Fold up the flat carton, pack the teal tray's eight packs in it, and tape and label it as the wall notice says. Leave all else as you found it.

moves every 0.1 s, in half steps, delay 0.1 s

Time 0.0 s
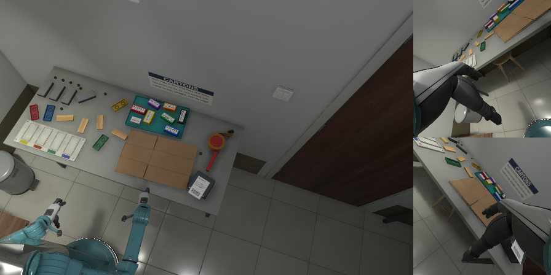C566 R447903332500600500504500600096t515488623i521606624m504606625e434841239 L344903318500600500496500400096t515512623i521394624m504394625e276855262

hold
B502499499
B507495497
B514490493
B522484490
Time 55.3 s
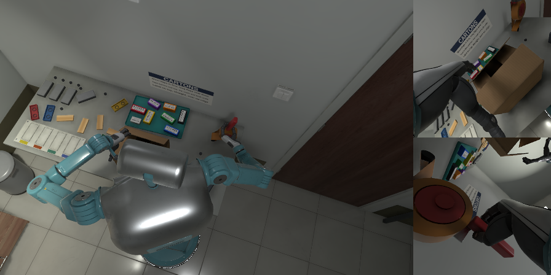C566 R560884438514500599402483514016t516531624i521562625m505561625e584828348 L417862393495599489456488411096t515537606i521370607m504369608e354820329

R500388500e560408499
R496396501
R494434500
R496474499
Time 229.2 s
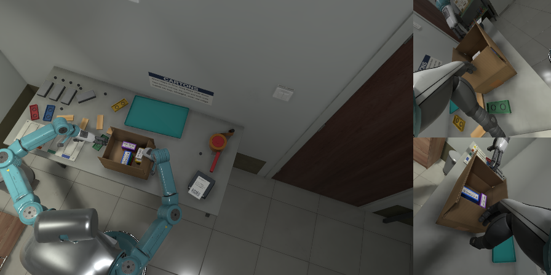C566 R452898391515599501422511562043t515517625i521575626m504575625e480873313 L370900414494599511401493508096t515536607i521373608m504370608e292854372

R451542515i501504500 L541546487i501496498
R459552511m499504500 L535552488i502495497
R469560508i501508500m500502500 L525558492i502495497
R480540505i501510501m500499500 L524542504500502496500i502496497e517510509
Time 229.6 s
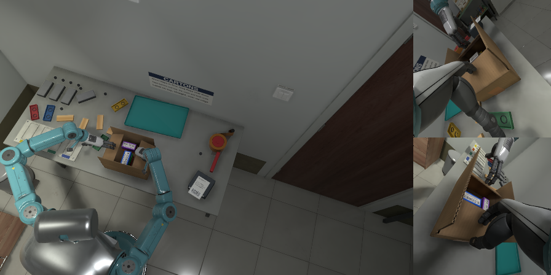C566 R443906394515599502422511562042t515517625i521571625m504578625e474876316 L379908411494599511400494507096t515536607i520372608m504370608e297857375

R492478501i501510501 L536494530501506486500i501499499
R498422500i501509501m500499500 L553452548499510478500i500501501
R500396500i500504500 L569438541500510476500
R493402489498502500500i500502500 L583444520502512476500i499502501m500499500
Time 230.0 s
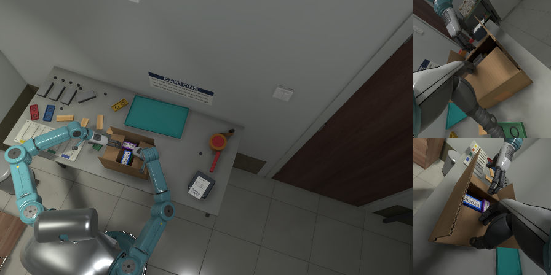C566 R440899395515599502422511562046t515517625i522580625m504577625e472872318 L389907417507599511401506512096t515536607i522369606m504370608e305859379

R476426462496508502500i500499500 L594454498501514478500
R460452435494512502500i500497500e523500489 L599468485501514480500e559502520
R451478419494516502500i500496500e535504480 L598480478501510482500e557504516
R448494412492516501500e542492477 L588498478501508486500e555510512
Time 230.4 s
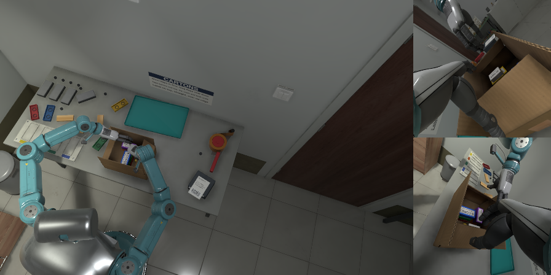C566 R435886387514599499425512565046t515517625i522580625m504577625e475869318 L407898417521597510404519521096t515536607i521371607m504369608e315859382

R444500408490516503500e540484479 L571526481
R449514418490518503500e529488484 L553550485502500504500
R463546449488520503500e513512489 L533566492505500518500
R480560477490518503500 L514574497508500529500
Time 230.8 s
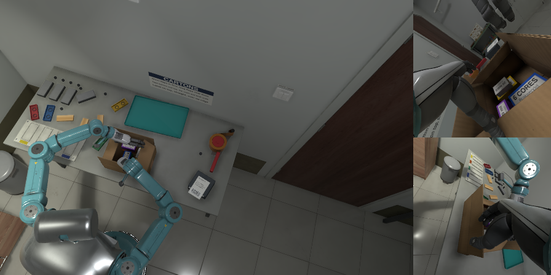C566 R424886369513599492434515573045t515517625i521577625m504577625e482867313 L423903413526596509406523524096t515536606i521371607m504369608e326862384

R490540493494510502500 L496580502510500535500
L486568503508500529500
L488542503505500516500i501501502m500501501
L492524503
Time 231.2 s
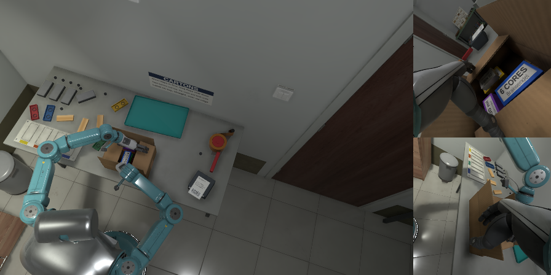C566 R421894365511598486440518578045t515517625i521577625m504577625e482871312 L424916413506599515403502525096t515536606i520369605m504368607e334862385

Li501502502m501503502
L494518502i501503503m501504503
Lt501500500i501504503
Lm501505503
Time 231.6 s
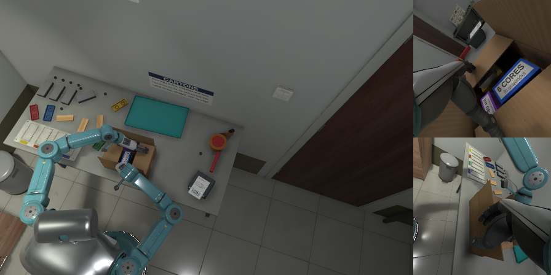C566 R421894365511598486440518578045t515517625i521577625m504577625e482871312 L423917413504599516403500525096t515536606i521368606m504367606e334862385

R504502502 Lm501505503
R504502504 Li502504503m501505503
Lm501506504
Li502504503
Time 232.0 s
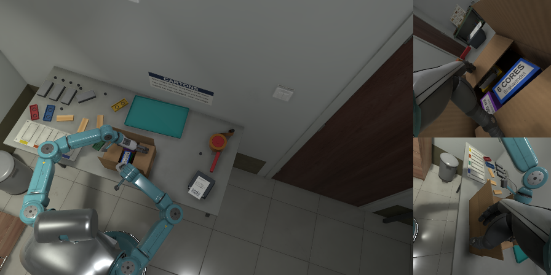C566 R421894365511598486440518578045t515517625i521577625m504577625e483871312 L423917413505599516403501525096t515537606i521369606m504368607e334862385

Li501505503
R502500504 Lm501507504
R507500522502500502500 L494520502
R511500545504500504500 L494522502
R516506557506500504500 L492524501i501504503
